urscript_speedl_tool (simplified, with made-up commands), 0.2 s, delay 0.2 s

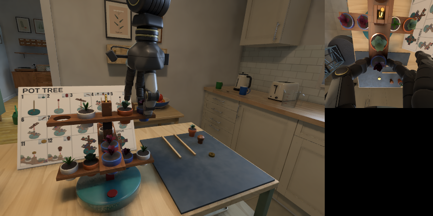R -46 139 462, -2 100 3, -38 -3 92, 39, tips 0 -33 175, 30 104 172, 0 29 178, -30 104 172. Camera 399, 2 29 96, 100 -5 0

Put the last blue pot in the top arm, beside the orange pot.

speedl(in_tool([0.001, 0.001, 0.003, 0.01, 0.07, 0.00]), a=5)
rq_move(186)
set_thumb([0.000, -0.007, 0.000])
set_index([0.000, 0.000, 0.000])
set_middle([0.000, 0.010, 0.002])
set_ring([0.000, 0.000, 0.000])
